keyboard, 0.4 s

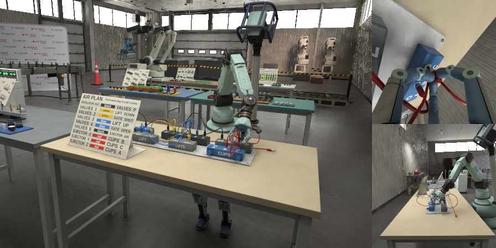R 276 433 1258, -28 75 -60, -32 -66 -68, 8, tips 0 -7 129, 13 6 134, -13 6 134. Base. Camera 510, 1 25 97, 100 -3 0

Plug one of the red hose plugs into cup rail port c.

> f4 x8
